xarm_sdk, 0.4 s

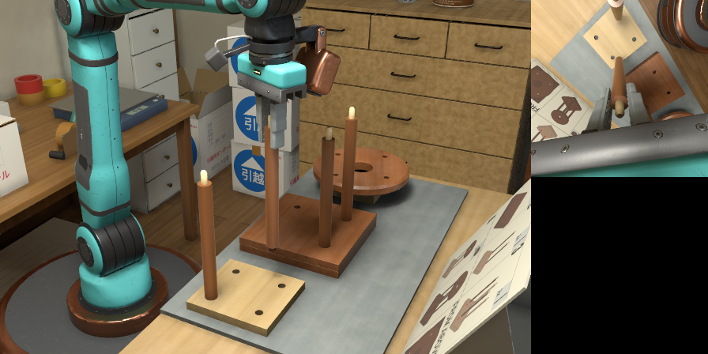R 652 -99 289, 0 -1 -100, -96 27 0, 21. Camera 1195 -793 659, -56 70 -45, 78 62 -1
arm.set_servo_cartesian([652.3, -99.4, 289.4, -179.7, -0.3, -105.8])
arm.set_gripper_position(162)

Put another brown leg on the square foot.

arm.set_servo_cartesian([597.6, 16.9, 288.1, -180.1, 0.2, -47.3])
arm.set_gripper_position(3)
